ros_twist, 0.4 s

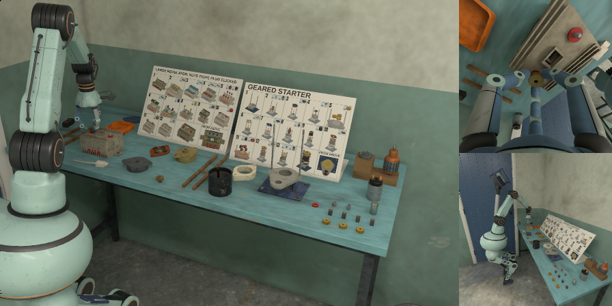R 404 207 95, 0 -1 -100, -99 -17 1, 23, tips 0 -19 147, 17 10 147, -18 10 147. Base. Camera -837 -961 783, 81 38 -44, 43 -90 1

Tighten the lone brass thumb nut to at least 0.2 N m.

twist: {linear: {x: -0.001, y: 0.000, z: -0.001}, angular: {x: 0.00, y: -0.02, z: -1.63}}
gripper: {position: 0.005}
thumb: {thumb_x: 0.000, thumb_y: 0.022, thumb_z: -0.012}
index: {index_x: -0.034, index_y: -0.019, index_z: -0.020}
middle: {middle_x: 0.033, middle_y: -0.019, middle_z: -0.017}
cmd_vel: {linear: {x: 0.000, y: 0.000}, angular: {z: 0.000}}
